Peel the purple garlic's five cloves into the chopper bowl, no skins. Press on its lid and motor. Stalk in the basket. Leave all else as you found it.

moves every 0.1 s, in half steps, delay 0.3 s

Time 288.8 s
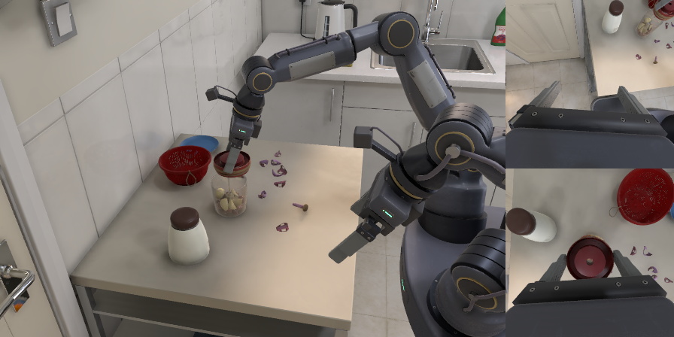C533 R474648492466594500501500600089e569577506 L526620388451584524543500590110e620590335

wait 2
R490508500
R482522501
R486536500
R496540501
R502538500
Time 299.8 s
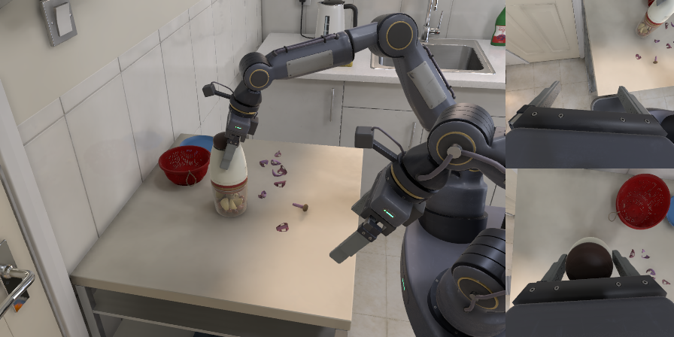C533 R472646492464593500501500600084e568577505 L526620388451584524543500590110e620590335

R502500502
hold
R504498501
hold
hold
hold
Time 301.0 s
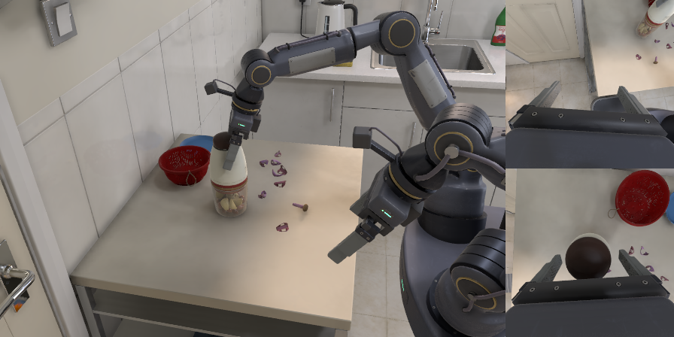C533 R475643492466594500501500600110e570576505 L525620388451584524543500590110e620590335

R585526497500502498460
R583542496499514492460
R574550493500528486460
R563560491497542480460
R559566490494550477460
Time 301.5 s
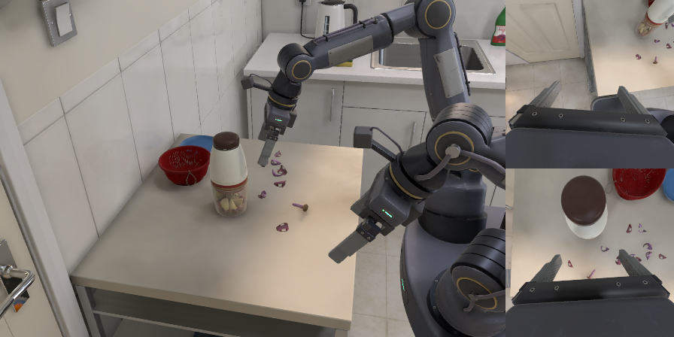C533 R496643492467594501503500600109e588568509 L526620388451584524543500590110e620590335

R559568490492552475460
R559568490490552475461
R555564490488552478500
R551560491487548482500
R535538494492530489500
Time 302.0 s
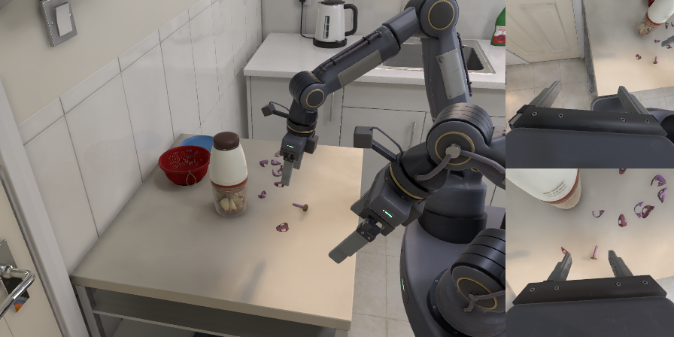C533 R513660489488599506544501590063e589567506 L526620388451584524543500590110e620590335

R514512500497512494500
R504502499
hold
hold
hold
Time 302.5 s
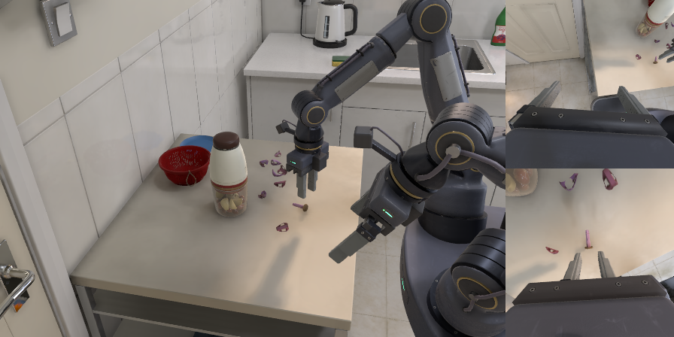C533 R522671487500600500568500573031e585568505 L526620388451584524543500590110e620590335

R496528503
R493556505
R497562505
R500548500
R502526500
hold
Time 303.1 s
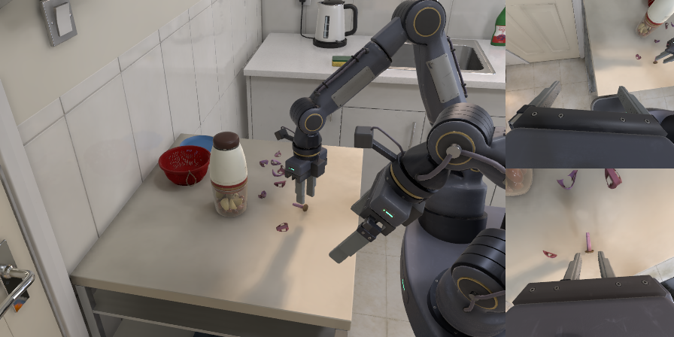C533 R521677488501600500568499573031e580570504 L526620388451584524543500590110e620590335

hold
R502498502498498502497
hold
R500498500500500500500
R500498500500500500497
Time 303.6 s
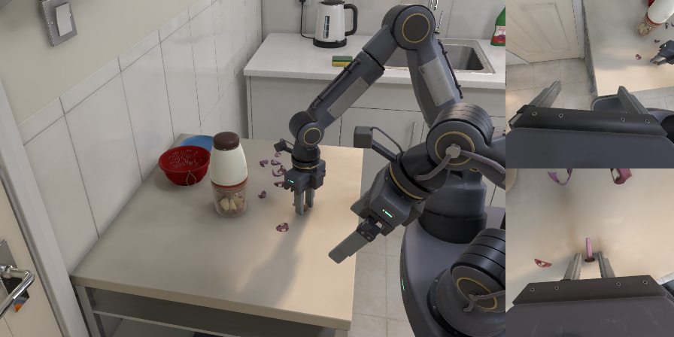C533 R521684488501600500568499573031e576572503 L526620388451584524543500590110e620590335

R502500500500500500500
R502500502500500500497
hold
R502498502500500500497
hold
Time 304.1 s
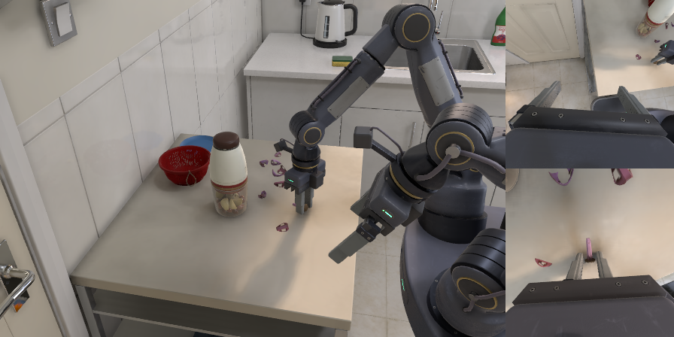C533 R521684488500600500568500574025e576572503 L526620388451584524543500590110e620590335

hold
hold
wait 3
R500474500
R499450504
R493446517502496502500
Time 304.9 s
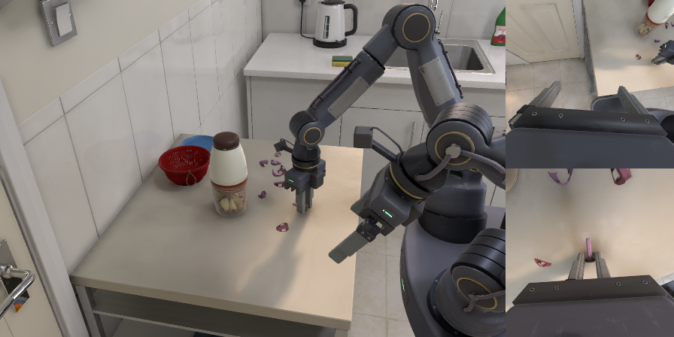C533 R521684488500600500568500574020e576572503 L526620388451584524543500590110e620590335

R484456535503492504500
R469464558505488505500
R459472578505482507500
R454476585506480509500
R454476585508480509500
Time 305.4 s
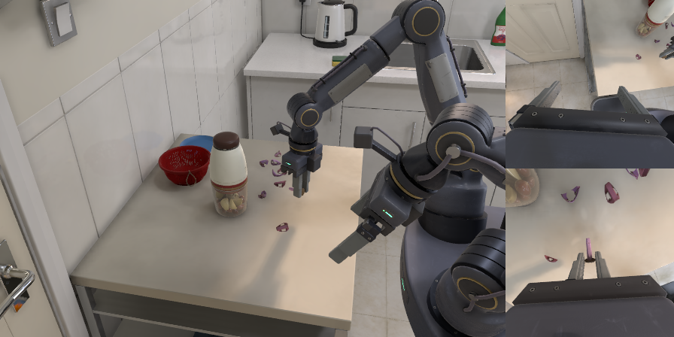C533 R518673493498600501564500576020e582570505 L526620388451584524543500590110e620590335

R454476583508480511500
R453478581506480511500
R448480572506480511500
R440482563506482509500
R433486548504482510500
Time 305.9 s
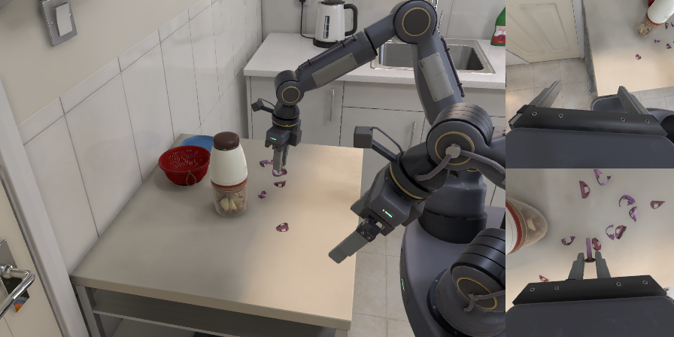C533 R505666515489599506549500587020e581572512 L526620388451584524543500590110e620590335

R423486538504480511500
R417490525504480511500
R411492511504480511500
R406494506504480513500
R403494505502480514500
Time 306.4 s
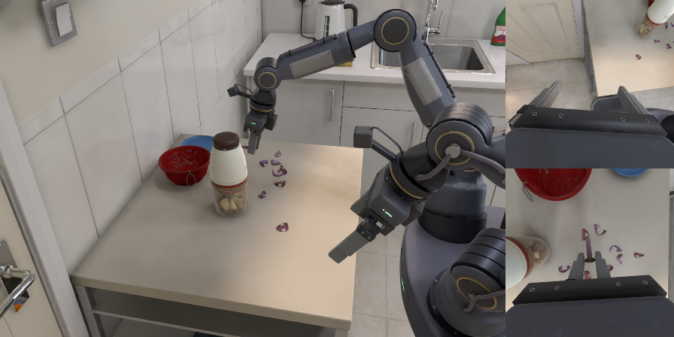C533 R486662530479598507532500595020e573578517 L526620388451584524543500590110e620590335

R403494505502480512500
R405498502502480512500
R415510503502484512500
R432524504500488510500
R454544502499492506500
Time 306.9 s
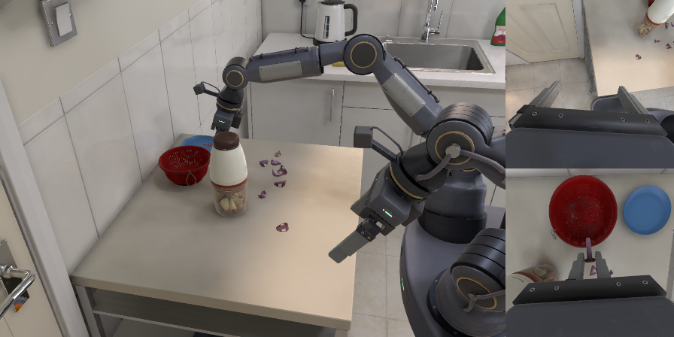C533 R459661531468595504513500599020e557592518 L526619388451584524543500590110e620590335

R468562502
R476566502
R482562503
R490538502
R498514498
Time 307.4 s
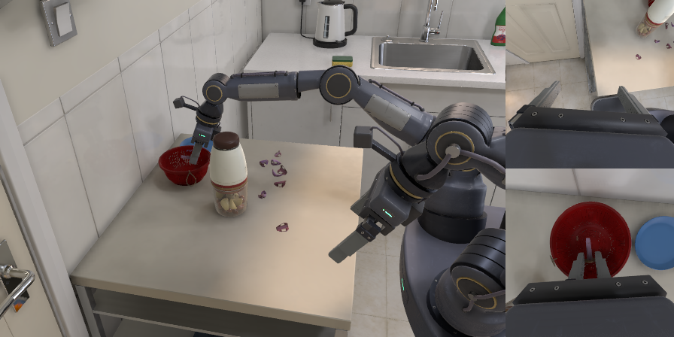C533 R444672532463593501505501600020e544610517 L526620388451584524543500590110e620590335

hold
R502498500
hold
hold
hold
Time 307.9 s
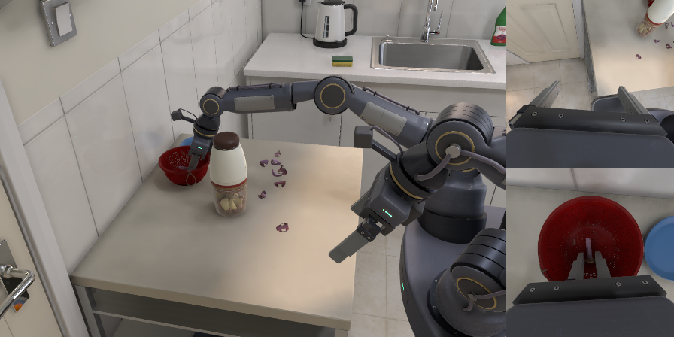C533 R442680532463593501505501600020e541617517 L526620388451584524543500590110e620590335

hold
hold
R502498498
hold
hold
hold
R502498502500500500516
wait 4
